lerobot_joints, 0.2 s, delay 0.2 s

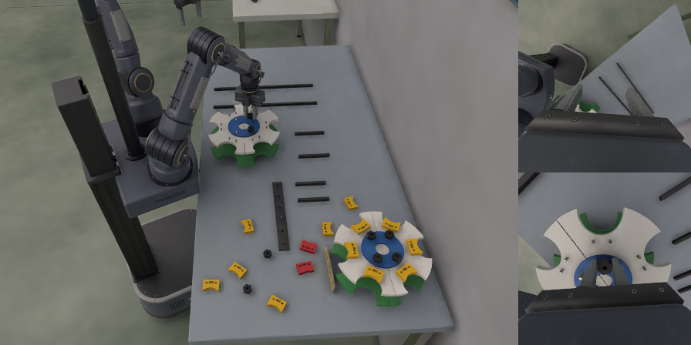R joints -39 46 -15 96 -9 48 -6, 445 -5 967, 0 0 -100, 65 -76 0, 26. L joints 20 0 8 85 -20 90 -80, 365 387 1222, 0 0 -100, 92 39 0, 81. Torso joints 574. Base. Camera -81 -1185 2036, 29 61 -74, 90 -44 -1
{"right_j1.pos": -39.0, "right_j2.pos": 46.2, "right_j3.pos": -15.2, "right_j4.pos": 96.1, "right_j5.pos": -9.2, "right_j6.pos": 48.4, "right_j7.pos": -6.2, "right_grip.pos": 24, "left_j1.pos": 19.6, "left_j2.pos": -0.2, "left_j3.pos": 7.9, "left_j4.pos": 85.4, "left_j5.pos": -19.9, "left_j6.pos": 90.5, "left_j7.pos": -79.6, "left_grip.pos": 74, "t1.pos": 574.5, "forward.pos": 0.0, "left.pos": 0.0, "turn_left.pos": 0.0}

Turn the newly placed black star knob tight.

{"right_j1.pos": -48.5, "right_j2.pos": 49.0, "right_j3.pos": -29.2, "right_j4.pos": 96.2, "right_j5.pos": 5.0, "right_j6.pos": 48.2, "right_j7.pos": 34.4, "right_grip.pos": 14, "left_j1.pos": 19.6, "left_j2.pos": -0.2, "left_j3.pos": 7.9, "left_j4.pos": 85.3, "left_j5.pos": -19.9, "left_j6.pos": 90.6, "left_j7.pos": -79.6, "left_grip.pos": 74, "t1.pos": 573.7, "forward.pos": -0.1, "left.pos": 0.1, "turn_left.pos": 0.0}
